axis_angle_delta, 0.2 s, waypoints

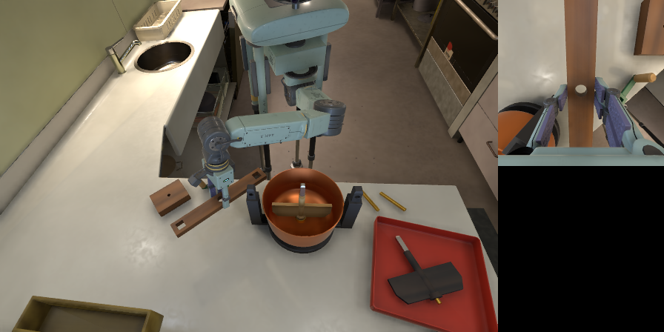R 661 -400 1009, 6 -14 -99, -92 -40 0, 44. Base. Camera 1110 -326 1672, -63 4 -77, 21 97 -12

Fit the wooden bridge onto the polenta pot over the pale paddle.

position: 0.0 0.1 0.4; rotation: 0.09 0.14 -0.99 0.1; gripper: 3.4
base: 0.0 0.0 0.0
